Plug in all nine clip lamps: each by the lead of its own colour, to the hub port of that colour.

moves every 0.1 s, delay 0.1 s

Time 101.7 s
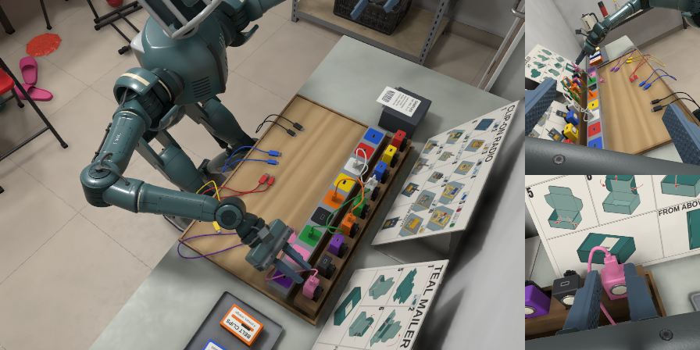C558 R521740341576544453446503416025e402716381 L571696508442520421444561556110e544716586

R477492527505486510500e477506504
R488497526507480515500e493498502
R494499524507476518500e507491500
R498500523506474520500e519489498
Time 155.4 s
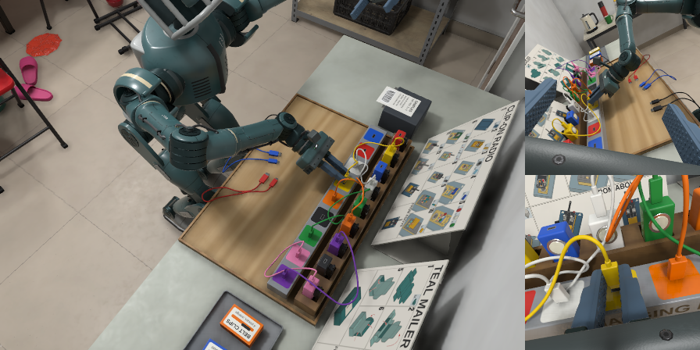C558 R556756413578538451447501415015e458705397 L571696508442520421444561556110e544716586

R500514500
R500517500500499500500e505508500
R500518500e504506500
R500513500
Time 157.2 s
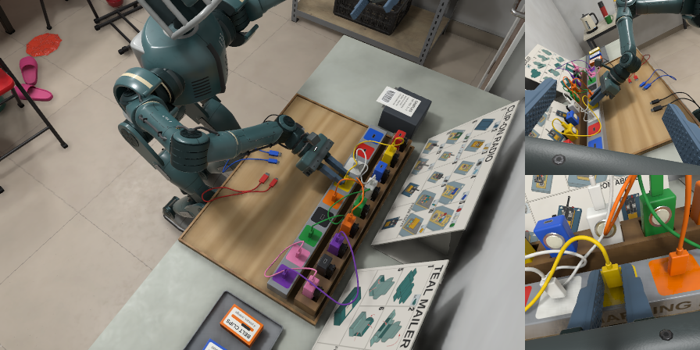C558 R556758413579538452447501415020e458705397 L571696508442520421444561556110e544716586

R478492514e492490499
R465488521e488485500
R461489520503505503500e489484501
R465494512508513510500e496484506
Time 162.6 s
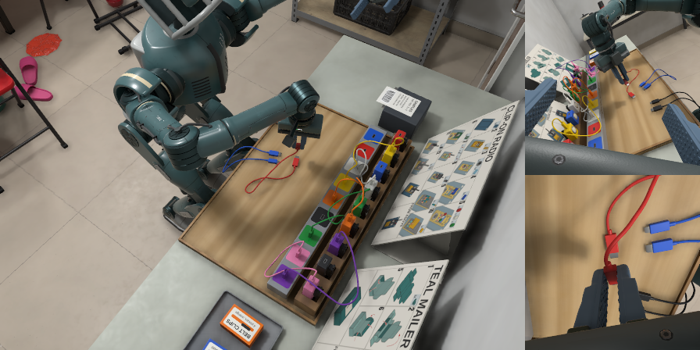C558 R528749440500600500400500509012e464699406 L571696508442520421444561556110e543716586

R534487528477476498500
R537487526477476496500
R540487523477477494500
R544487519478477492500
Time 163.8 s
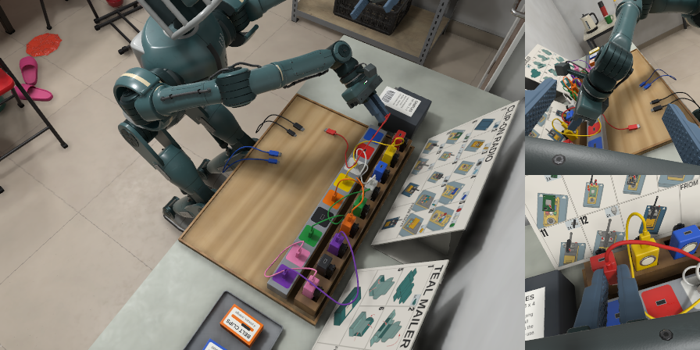C558 R588738447569553451442499418012e484701438 L571696508442520421444561556110e543716586

R518507488498495496500
R509505492
hold
hold
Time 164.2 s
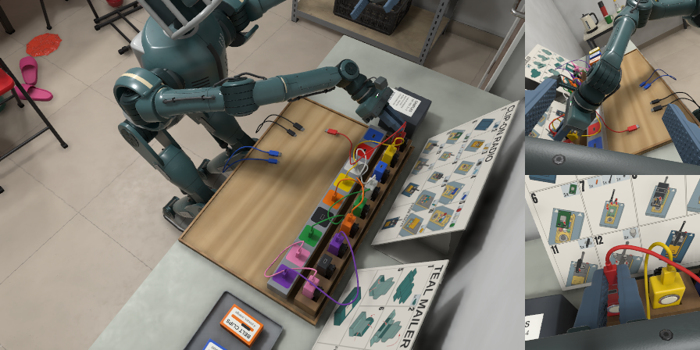C558 R596740443575547454448500415012e486705438 L571696508442520421444561556110e543716586

hold
R501503503
R502505507501500500500
R501506505
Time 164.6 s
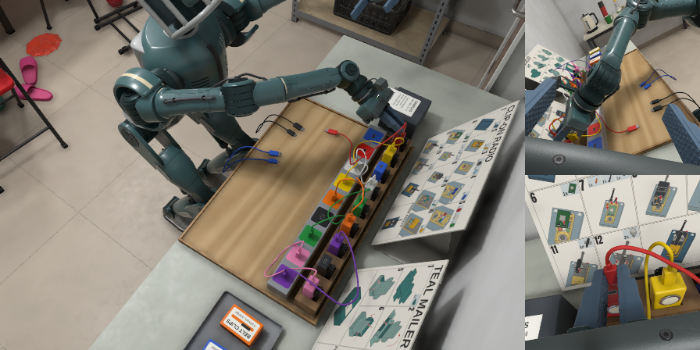C558 R596741444575547454448500415012e486706439 L571696508442520421444561556110e543716586

R500506501
R500507500
R500508500
R500513501
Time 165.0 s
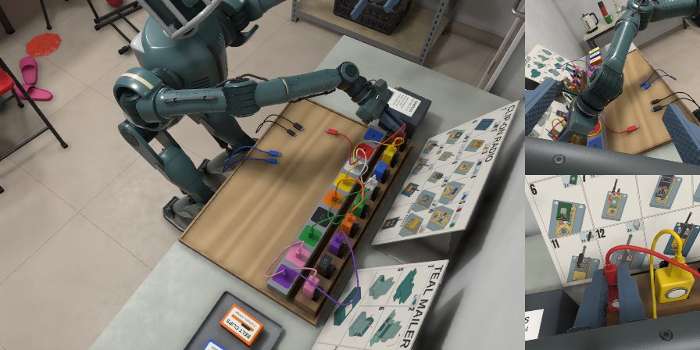C558 R596743445575547454448501415012e487706439 L571696508442520421444561556110e543716586

R500520500
R500525500
R500526500
R501517500e502503503
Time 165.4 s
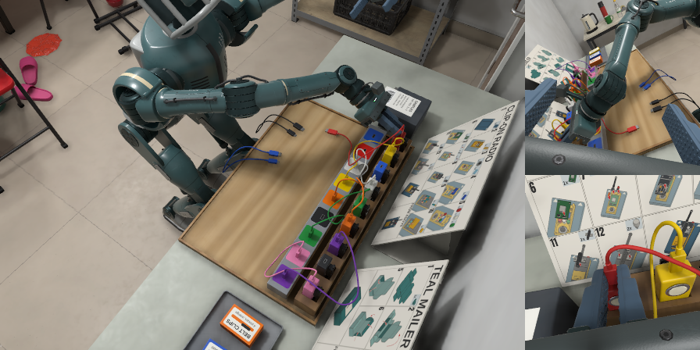C558 R596745445577544454448501415012e487708438 L571696508442520421444561556110e543716586

R501509500
R501504500
R500501500
R500500500
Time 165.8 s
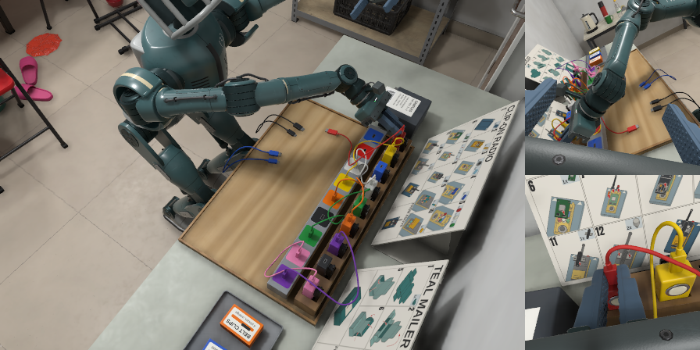C558 R596745445576547454448500415012e487706439 L571697508442520421444561556110e544716586

hold
hold
R500500500500500500513
hold
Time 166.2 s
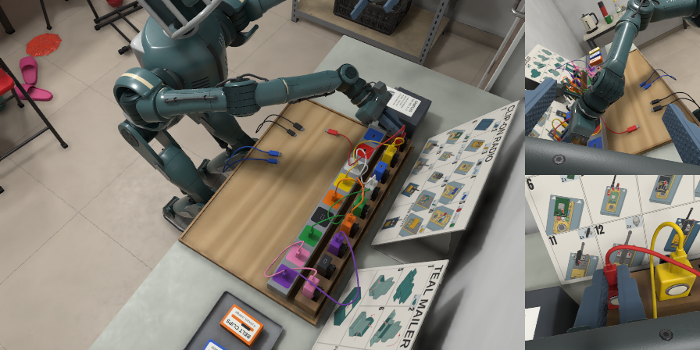C558 R596745445575548454448501415012e487706439 L571696508442520421444561556110e543716586

hold
hold
R499499501
R493496505
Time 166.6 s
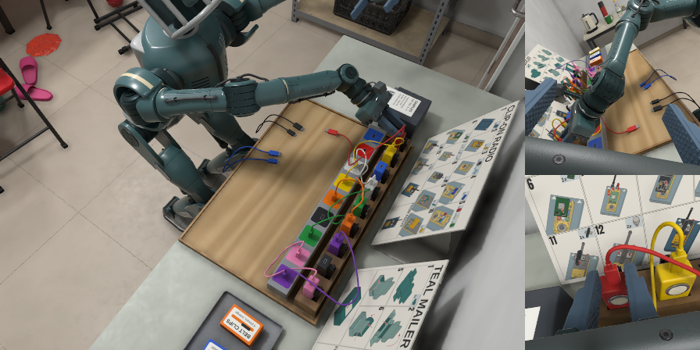C558 R596745445575548454448501415025e487706439 L571696508442520421444561556110e543716586

R485492510
R473486517
R463482524501500501500
R462485524506500510500
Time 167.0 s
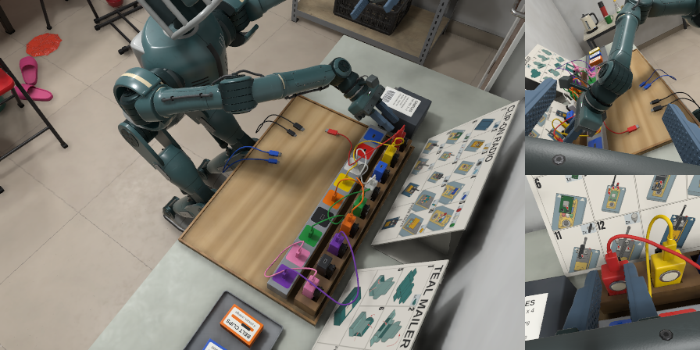C558 R587740451575548454448500415025e482697436 L571696508442520421444561556110e544716586

R466492521512499520500
R471502517516498525500
R474510512517498527500
R476517510517497528500
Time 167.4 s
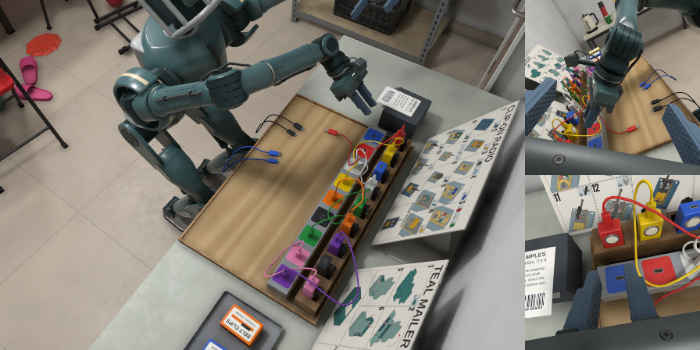C558 R573737458561570464449500414025e479694433 L571696508442520421444561556110e544716586

R477520509516497528500
R478521509516498528500
R478520509516498528500
R479521509515498527500
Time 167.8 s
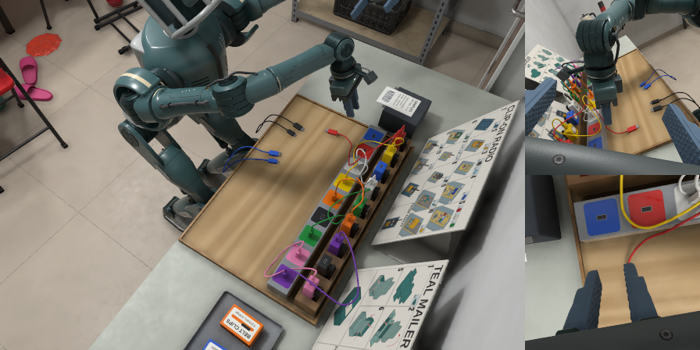C558 R563745462526596486452500412025e483701434 L571696508442520421444561556110e543716586

R481522508514498526500
R486522505512498523500
R491519503508499516500
R495515501504500508500
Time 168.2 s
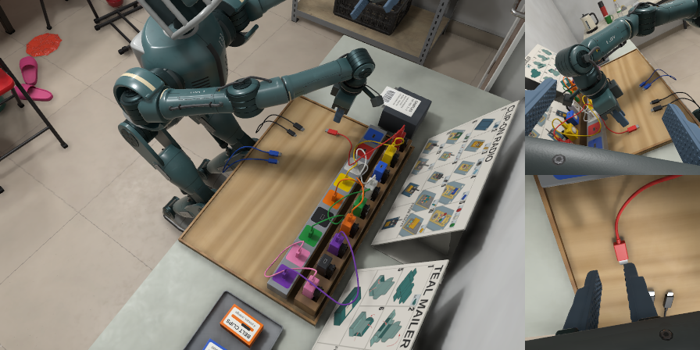C558 R554755466483598509456501410025e491715449 L571696508442520421444561556110e543716586

R498512499501500503500
R500507499
hold
hold
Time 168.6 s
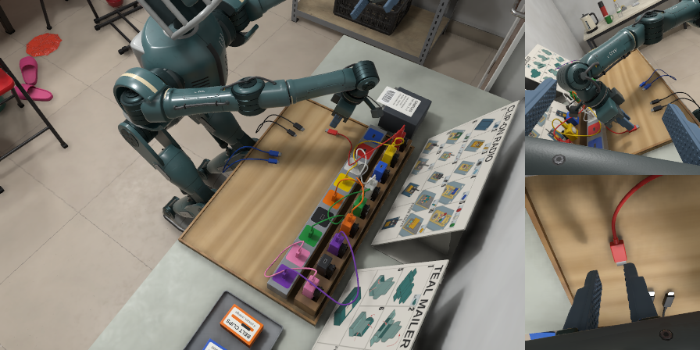C558 R553760466478597511456500410025e491717450 L571696508442520421444561556110e543716586

hold
R499505496500500501500e499506492
R497511493501501502500e499509487
R497518493501501502500
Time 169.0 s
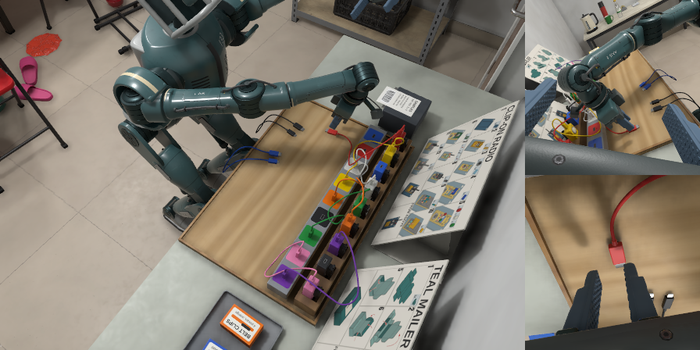C558 R553761465478597511456500410025e492718449 L571696508442520421444561556110e543716587

R498520496501500502500
R499516499
R500510500
R500505500
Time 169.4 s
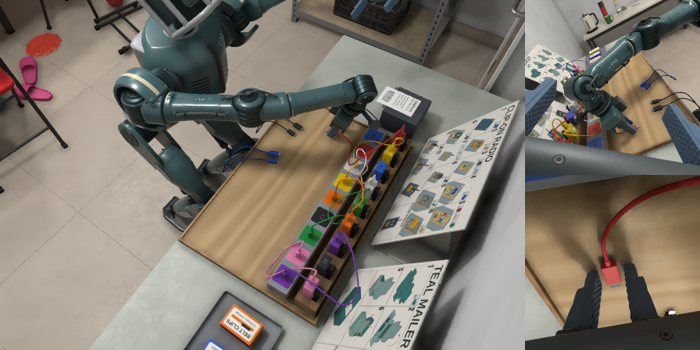C558 R552769464476596513455500411025e492723445 L571696508442520421444561556110e543716586

hold
hold
R500500500500501500475
hold
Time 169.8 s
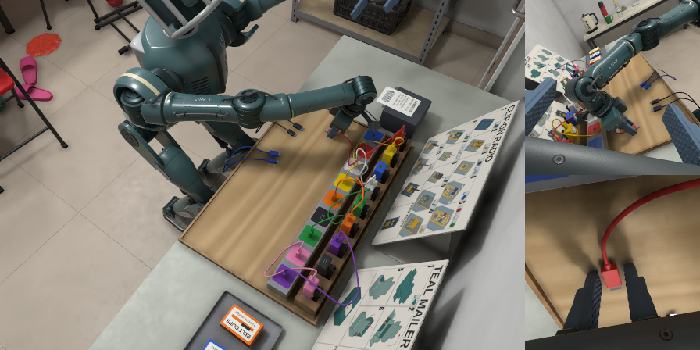C558 R552769464476596512455500411025e492723444 L571696508442520421444561556110e543716586

R500500500500500500500
hold
R500499500
R500494500
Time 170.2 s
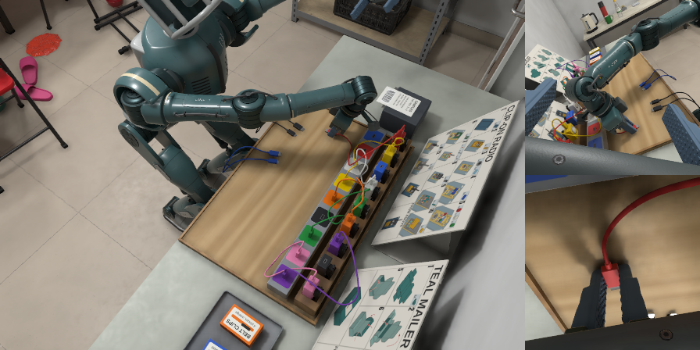C558 R552769464476596512455500411015e492723444 L571696508442520421444561556110e543716586

R501488500499500499500
R503483498496500494500
R504480495494501488500
R506482490491501482500
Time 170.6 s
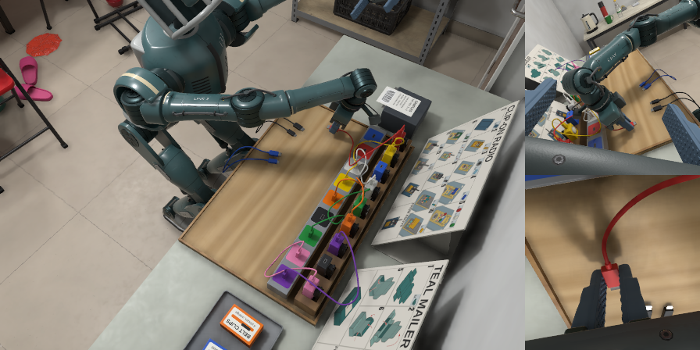C558 R553762463485599507454500411015e490718438 L571696508442520421444561556110e543716586

R508485486488501478500
R509488483487502475500
R510491481486502474500
R510493481485501474500
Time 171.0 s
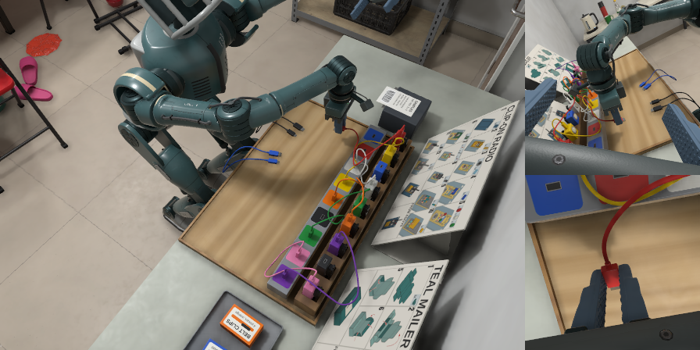C558 R557757455522597488452500412015e481709422 L571696508442520421444561556110e543716586

R510494482485501474500
R511494482485502474500
R512494481484502474500
R514494482484502475500
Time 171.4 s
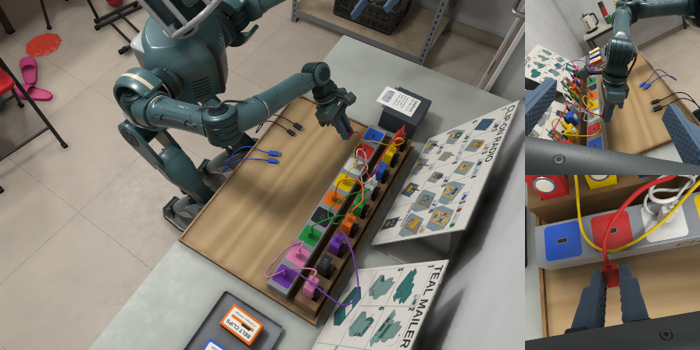C558 R562755448554579469450500413015e476705416 L571696508442520421444561556110e543716586

R516494483484502475500
R516496486485501477500
R516497489488501481500
R514498490492501488500
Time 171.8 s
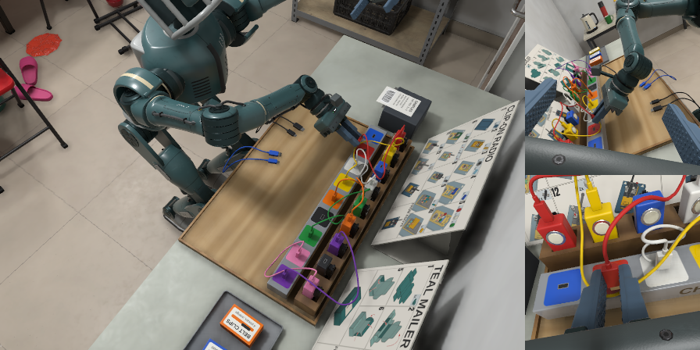C558 R570753440577543453448500415015e476706415 L571696508442520421444561556110e543716586

R511500492496500495500
R507501495499500498500
hold
hold
